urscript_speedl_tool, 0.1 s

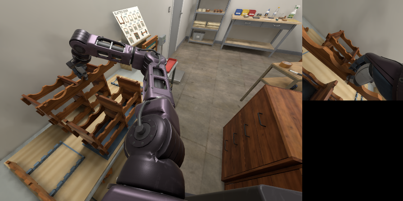R -330 315 448, 3 100 6, -91 0 42, 7, tips 12 30 104, 20 49 105, 6 49 105, -8 36 47, -17 32 47. Base. Head -80 47. Camera 1528, 0 73 68, 100 0 0

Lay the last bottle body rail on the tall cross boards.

speedl(in_tool([-0.009, -0.007, 0.056, 0.00, 0.00, 0.00]), a=5)
rq_move(255)
set_thumb([0.000, 0.000, 0.000])
set_index([0.000, 0.000, 0.000])
set_middle([0.000, 0.000, 0.000])
set_ring([0.000, 0.000, 0.000])
set_little([0.000, 0.000, 0.000])
set_base([0.000, 0.000, 0.00])
set_head([0.00, 0.00])
